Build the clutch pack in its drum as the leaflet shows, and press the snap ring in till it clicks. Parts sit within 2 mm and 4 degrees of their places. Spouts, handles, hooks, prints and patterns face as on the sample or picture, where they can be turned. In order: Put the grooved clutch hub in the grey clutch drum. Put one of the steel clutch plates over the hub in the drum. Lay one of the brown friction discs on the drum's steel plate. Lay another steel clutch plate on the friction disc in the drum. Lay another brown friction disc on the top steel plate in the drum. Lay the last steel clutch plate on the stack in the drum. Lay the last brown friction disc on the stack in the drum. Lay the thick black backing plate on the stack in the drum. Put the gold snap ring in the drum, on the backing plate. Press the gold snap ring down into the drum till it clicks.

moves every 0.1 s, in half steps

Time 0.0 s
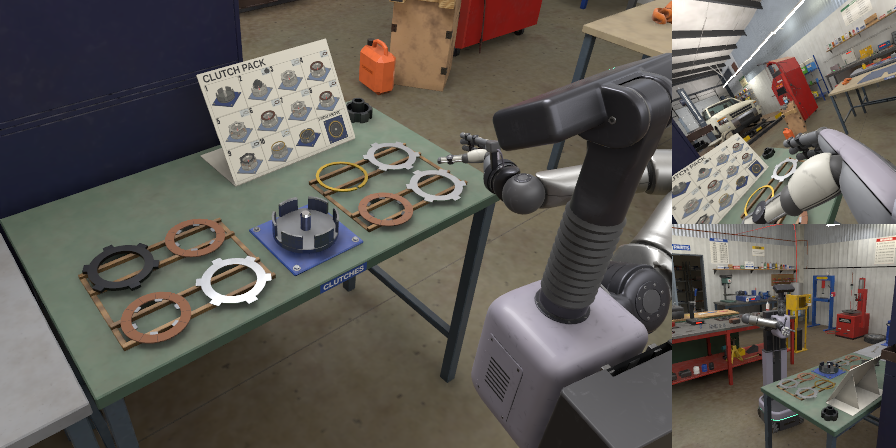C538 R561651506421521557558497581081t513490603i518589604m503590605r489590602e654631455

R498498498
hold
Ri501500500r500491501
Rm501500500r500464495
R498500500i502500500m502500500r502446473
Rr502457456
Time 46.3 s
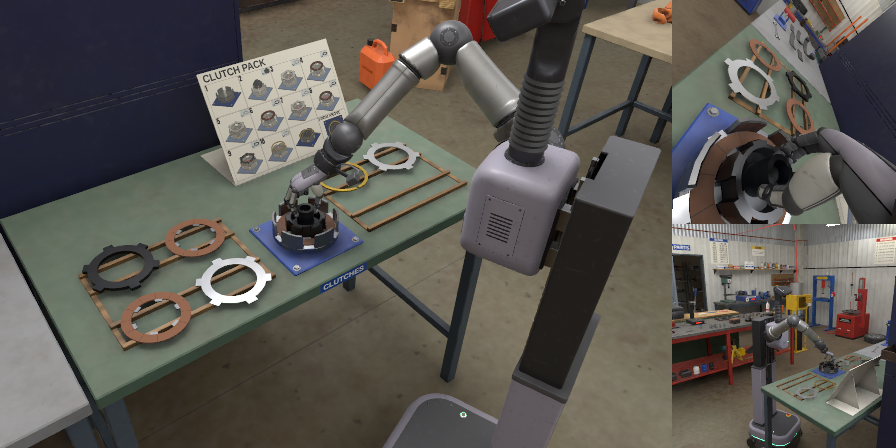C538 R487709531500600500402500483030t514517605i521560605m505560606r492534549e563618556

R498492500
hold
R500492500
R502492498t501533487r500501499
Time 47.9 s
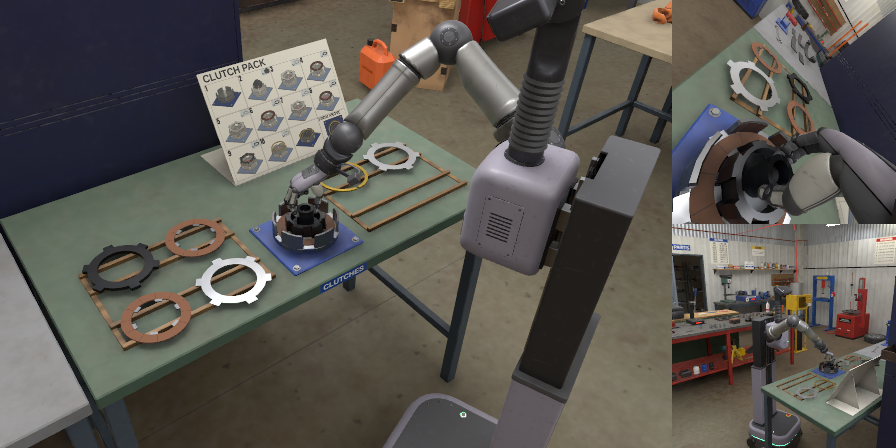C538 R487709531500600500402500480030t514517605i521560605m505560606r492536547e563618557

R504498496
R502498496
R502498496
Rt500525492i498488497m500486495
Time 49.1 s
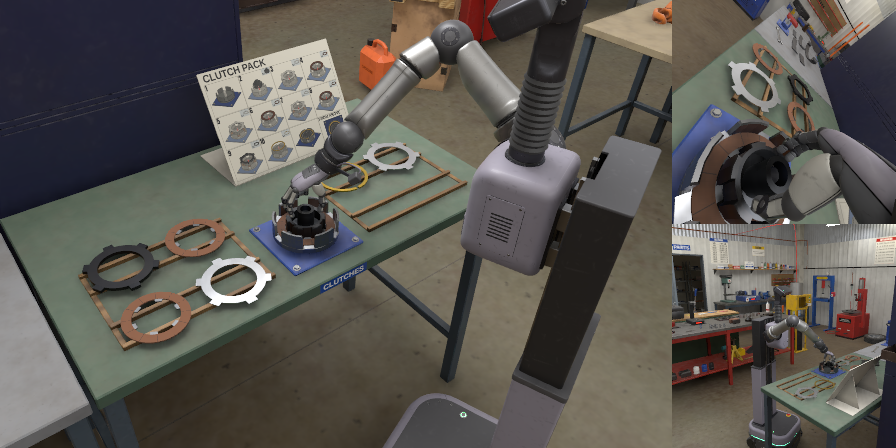C538 R487709531500600500402500480061t513503604i521576606m505576605r492534551e563617557

Ri499507500m500507500r500499504
Rr500500503
R500496498t500501500i500499500m500499500
R500490498
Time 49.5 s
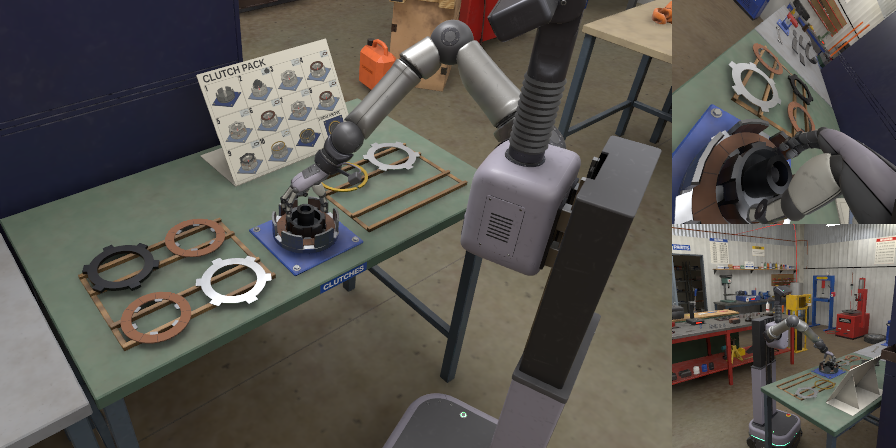C538 R487709531500600500402500480068t512499604i520579605m505579605r492534555e563617557

R500480498r500500501
R502470500
R509468509500498500500
R519474526500496500500
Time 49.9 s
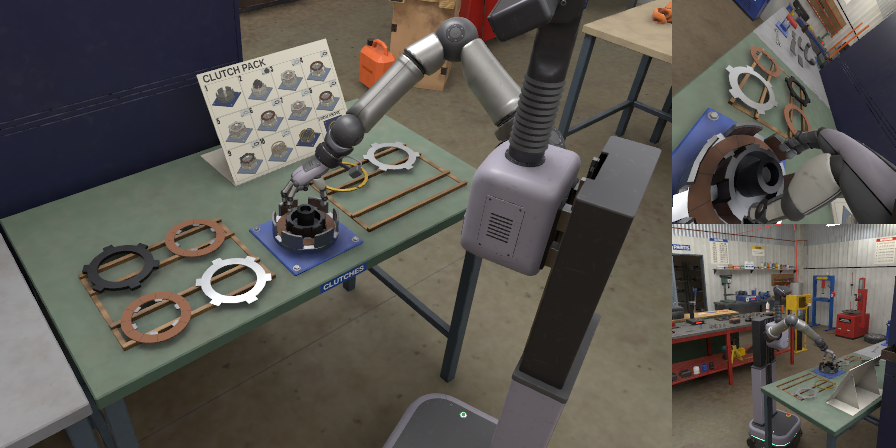C538 R488704532500600500402500479066t512500604i520578605m505579606r492534555e566616558

R535484550500494500500
R552492574500490500500
R564496594500486498500
R573498605500484498500e616572583
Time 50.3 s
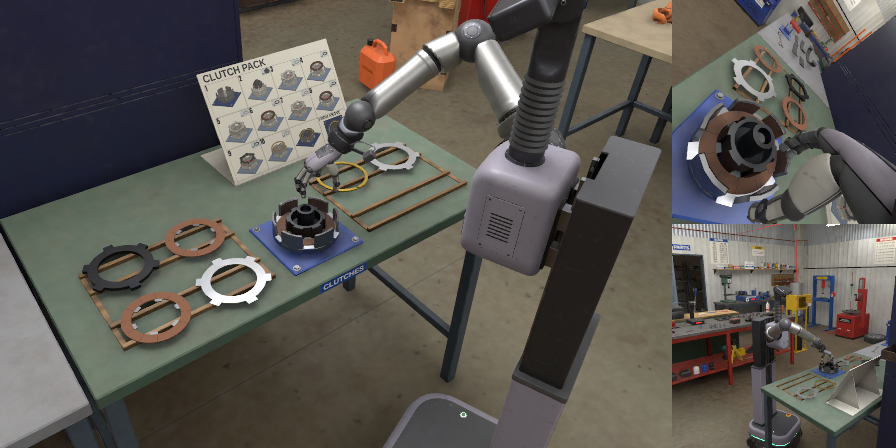C538 R496703545500600500404500473066t512500604i520578605m505579606r492534555e578621569

R576500609500484498500e617576569
R576500611502484500500e615574553
R576500611502482500500e605568536
R576498609502482498500e596558523
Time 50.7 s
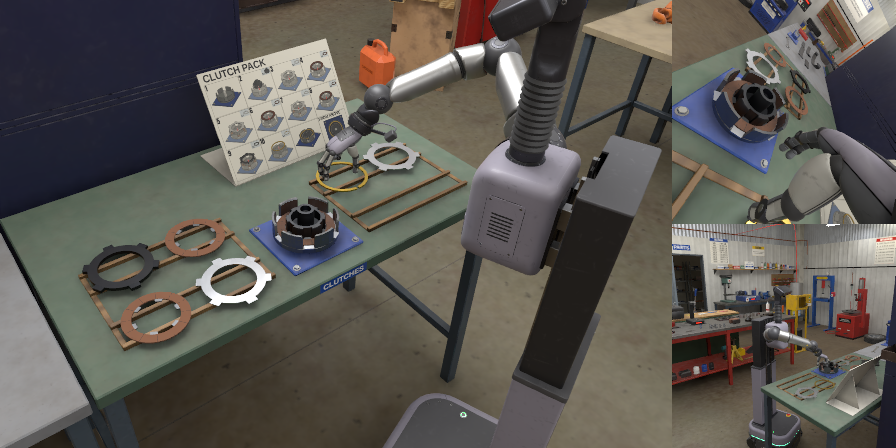C538 R509703564500600500407500464066t512500604i520578605m505579606r492534555e598634579

R576498609500482498500e583552513
R576498609500484498500e568546507
R574500611502484500500
R574500611502484500500
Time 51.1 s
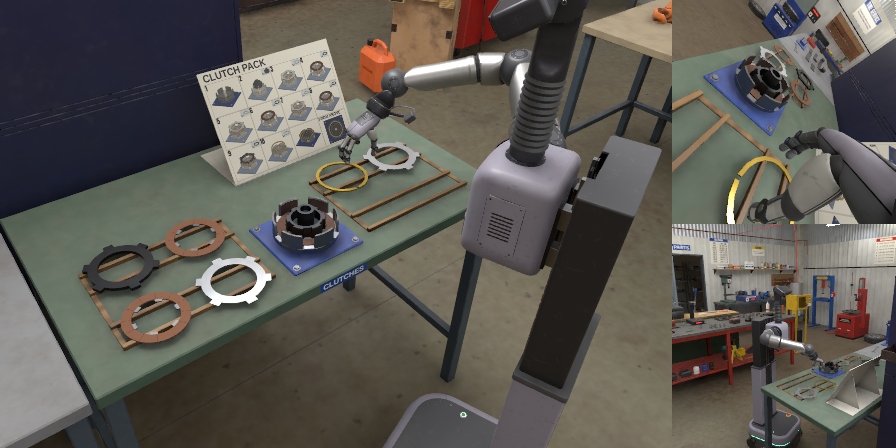C538 R520703581501600500410501457066t512500604i520578605m505578606r492534555e611642581

R576500611502482498500
R576502611502482498500
R574510611502484498500
R574526609500484498500
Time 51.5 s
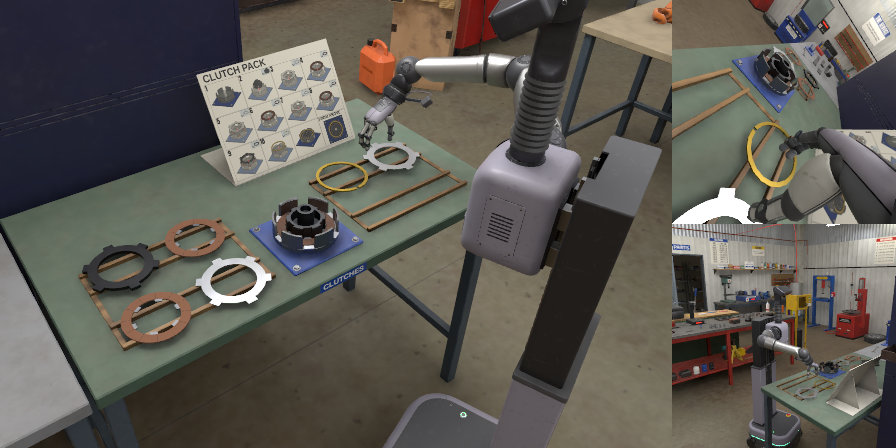C538 R535704603501600501415501447066t512500604i520578605m505578606r492534555e615646581

R567540600500484498500
R559548587502486500500
R545542565502490500500
R530530542
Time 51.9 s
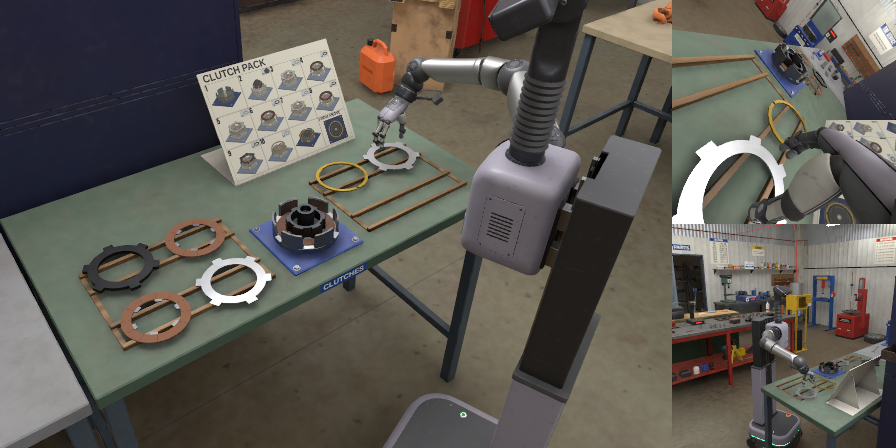C538 R545712618501600501419501441066t512500604i520578605m505578606r492534555e611649582

R516516520
R505506507
hold
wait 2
R500502498
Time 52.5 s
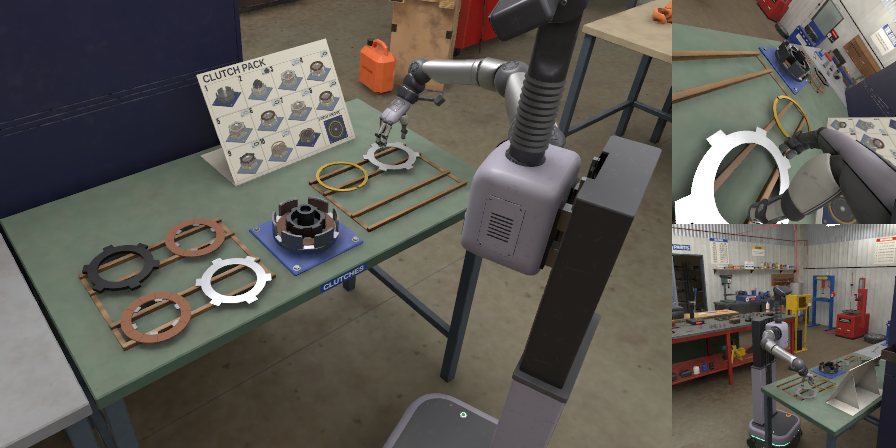C538 R546713619501600501420502440066t512500604i520578605m505578606r492534555e609650582

R500510498500498500500
R502526498
R502542496
R502554496
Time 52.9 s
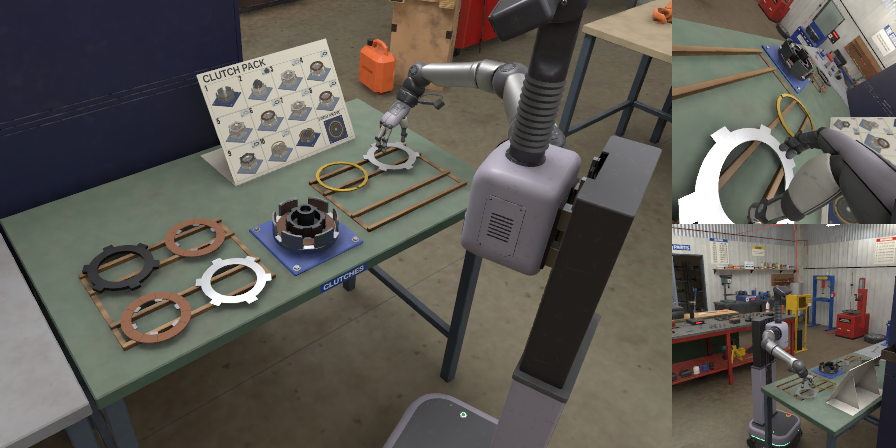C538 R546717619501600501420502440066t512500604i520578605m505579606r492534555e608651582

R500554496
R500542498
R498526498t500496500i500504500m500504500
R498512498t500490499i500511499m500511500
